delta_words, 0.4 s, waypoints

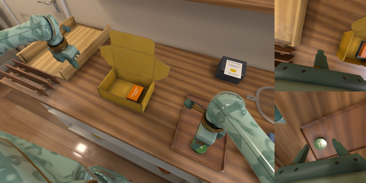R 214 525 170, -1 100 0, 53 0 85, 78. L -301 456 484, 8 98 16, 92 -1 -39, 0. Base. Camera 605, -2 81 58, 100 3 0

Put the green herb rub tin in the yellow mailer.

R right 17 down 6 near 16 ccw 8 L right 0 B500500500
